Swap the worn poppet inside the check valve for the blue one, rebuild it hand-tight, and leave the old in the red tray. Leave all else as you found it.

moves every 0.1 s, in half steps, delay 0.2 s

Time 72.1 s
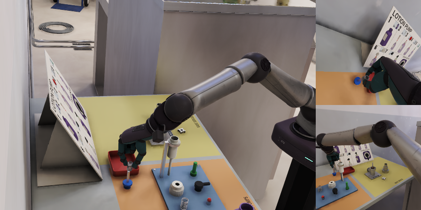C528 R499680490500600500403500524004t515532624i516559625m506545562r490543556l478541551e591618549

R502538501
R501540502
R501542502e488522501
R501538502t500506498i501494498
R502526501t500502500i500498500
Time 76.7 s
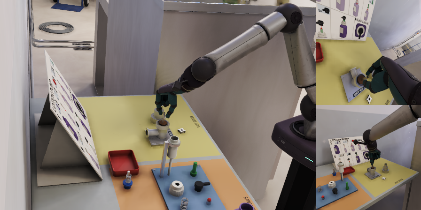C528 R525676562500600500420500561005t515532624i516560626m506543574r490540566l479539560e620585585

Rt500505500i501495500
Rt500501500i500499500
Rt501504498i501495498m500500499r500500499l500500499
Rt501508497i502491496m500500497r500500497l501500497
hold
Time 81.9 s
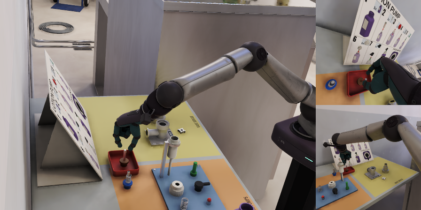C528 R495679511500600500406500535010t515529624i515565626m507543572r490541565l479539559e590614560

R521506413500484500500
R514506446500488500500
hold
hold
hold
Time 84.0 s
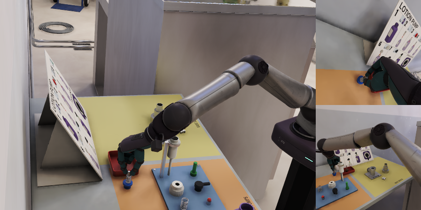C528 R499687490500600500403500523000t515536625i516556626m506543574r490540566l479539560e589620548

Rt501508497i502491496
Rt501510497i501491497m500500497r500500497l500500497
Rm500500497r500500497
Rt502507498i501494498m500500497r500500497l501500498
Rt502505499i501495499m500500497r500500497l500500498
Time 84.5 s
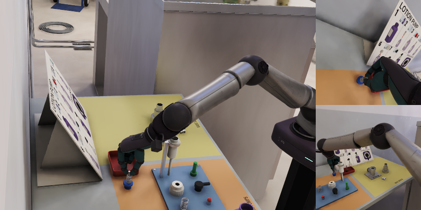C528 R499687490500600500403500523000t515536624i516554625m507543572r490540564l479539558e589620548

Rm500500497r500501498
Rt501505499m500500499l500501499
R501496502
R501480504
R505462509500502500500
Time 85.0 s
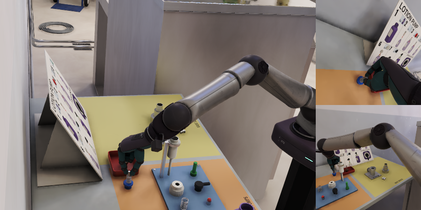C528 R499687490500600500403500523000t515536625i516555626m507544567r490540560l479540555e589620548

R513440532500508500500
R523428560500512500500e519446546
R534432592500516500500e526430570
R540440611500516500500
R546454624500518500500
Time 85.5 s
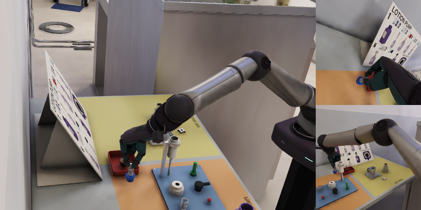C528 R501680494500600500404500526000t515537625i516555626m507544568r490541560l479540555e591615551

R547464630500520500500
R550472631500520500500t502507498i501493498r499501500
R550476633501520498500t502508497i501492497m500501499r499501499l500500499e556438573
R550480633501520498500t502509497i501491497m500501498l500501498e558444571
R548484634501520498500i501490497m500500497r500501498
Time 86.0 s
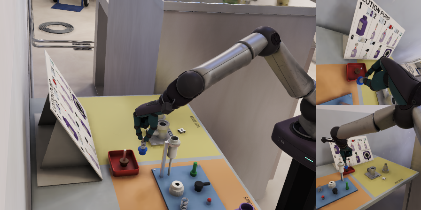C528 R509670517499600500407499538000t515537625i516555626m507544568r490541560l479540555e600599567

R548486634500520500500m500500497r500501498l500501498
R550488633500520500500t501507498i501493498
R549490629500520500500t501506499i501494498m500500501l501500500
R548492624501520498500t501505499i501495498m500500502r500500502l501499501e561466539
R540494603501518498500m500500503r500499502l501499502
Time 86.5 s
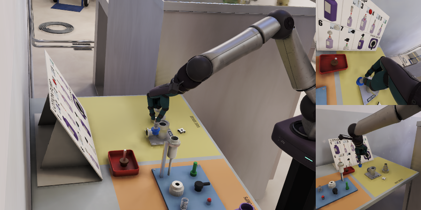C528 R518667542499600500413500550000t515537624i516555626m507544564r490542557l478542552e613589580

R529496579500516500500r500499502
R518498547500512500500
hold
hold
R504498505
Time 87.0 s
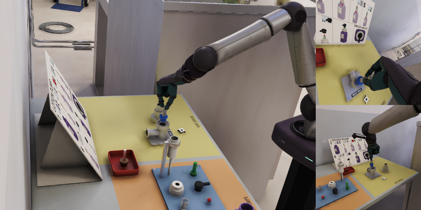C528 R525667561500600500420500560000t515536625i516555626m507544567r490541559l479541554e623583585

hold
hold
R501508502
R499518504
R499524504
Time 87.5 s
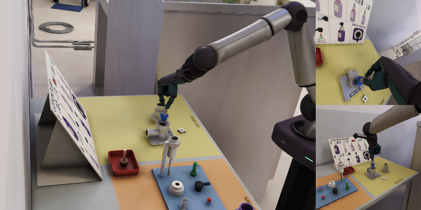C528 R525667563500600500421500561000t515536625i516555626m507544567r490541559l479541554e623583585

R501524502
R502524499
R504524499
R504524499
R502522499t501504499i500497499m500500501r500500501l500500501
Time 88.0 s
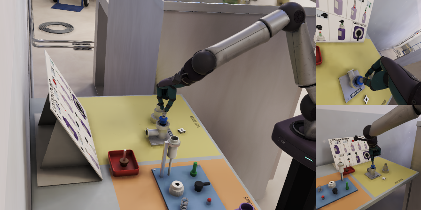C528 R525671563500600500421500561000t515536625i516555626m507544567r490541559l479541554e622584585

R502516499t500501500i500499500r500500501l500500501
Rt500499500i500501500m500500499r500500499l500500499
Rt500497500i500503500m500500499r500500499l500500499
Rt500495500i500505500
Rt500491499i499510499m500499503r500500502l501499502
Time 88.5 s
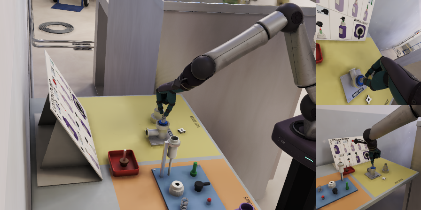C528 R525675563500600500421500561000t515536625i516556626m507544568r490541560l478541555e620585585

Rt500495499i499507499m500498504r500499505l501498503
Rt500498500m500499504
R502496501t500497500i499505500m500499503r500499504l500499502
R502478501t500495500i500506500m500500502r500500502l500500502
R505464505m500500502r500500502
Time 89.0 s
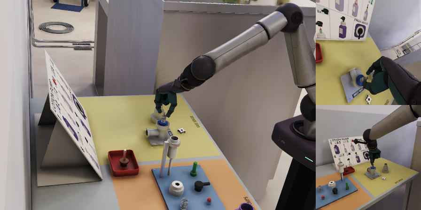C528 R525675563500600500421500561010t515528624i515564625m507543571r490540563l479539556e620585585

R526472518500510500500e526486505
R552498535500520500500m499501502l500500501
R572534548500530500500
R580562554500534500500
R577580553500536500500
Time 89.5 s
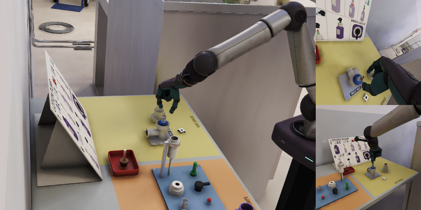C528 R528671565500600500423500564018t515524624i515570625m507543573r490540566l479539559e623583585

R572584550500536500500
R559574539500536500500e485508500
R544558529500534500500
R526536518
R513518511502514499500
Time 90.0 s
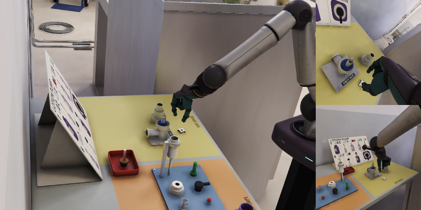C528 R542685574500600500440500580019t515524624i516571625m506543574r490540566l478539559e626581584

hold
hold
hold
hold
R504520499500498500500t500502500i500499500
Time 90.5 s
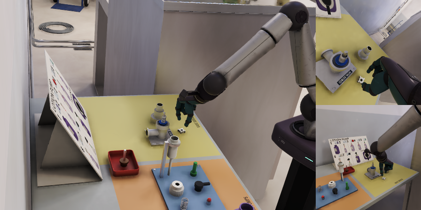C528 R545690577500600500449499586019t515524624i516571625m506543574r490540566l478539559e624583584

R504540499t500507499i500494499m500500498r500500498l501501499
R504552499t500502500i500499500m501500500r499500500l501501501
R504550499t500505499i500495499m500500499r500500499l500501499
R502534501t500497501i499502501m500500501r500500501l500500501
hold
